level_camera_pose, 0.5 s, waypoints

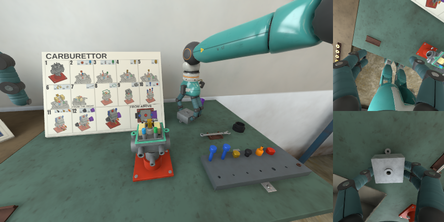R 92 245 429, 0 100 1, 63 1 -78, 59, tips 0 -38 145, 12 38 147, -12 38 147. L -275 61 132, 1 100 1, 87 -1 49, 95, tips 0 56 146, 12 -55 147, -12 -56 147. Base. Head -9 29. Camera 282, 0 48 88, 100 0 0
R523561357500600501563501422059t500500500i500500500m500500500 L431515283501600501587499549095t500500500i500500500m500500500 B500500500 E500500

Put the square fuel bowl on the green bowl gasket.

R520549349500600500592501461044t500518497i500485498m500485498 E501500
